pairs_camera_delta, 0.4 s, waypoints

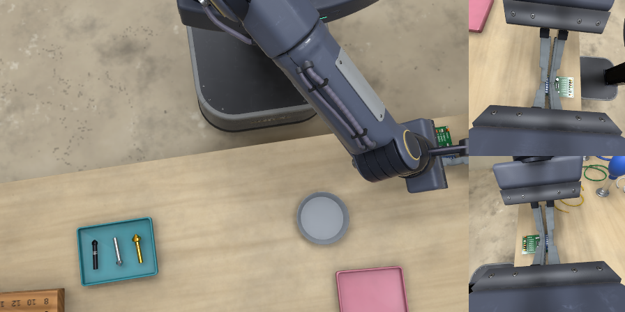R 362 3 758, 69 3 72, 13 98 -17, 5. L 390 1 769, -56 22 80, -15 -97 17, 7. Camera 777, 1 -17 -99

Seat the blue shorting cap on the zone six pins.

R: position x=-1 y=-38 z=+4 rotation rx=-0.1 ry=+0.1 rz=+0.0 grip=-5 | L: position x=+0 y=+0 z=+0 rotation rx=-0.1 ry=+0.1 rz=-0.4 grip=-7
